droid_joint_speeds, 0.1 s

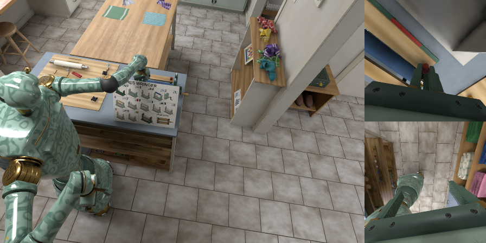R joints 124 76 -92 128 159 -133 103, 341 -331 273, 0 0 -100, 0 -100 0, 110. L joints 104 -9 105 73 -72 -95 -108, 535 457 121, 0 0 -100, -96 -27 0, 16. Torso joints 330. Base. Camera 607 -566 1219, 13 53 -84, 99 -11 9

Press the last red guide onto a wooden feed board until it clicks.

[0.00, -0.01, 0.00, -0.01, 0.00, 0.00, 0.00, 0.00, -0.04, 0.01, 0.01, -0.02, 0.02, 0.03, -0.01, 1.00, 0.000, 0.000, 0.000, 0.00]
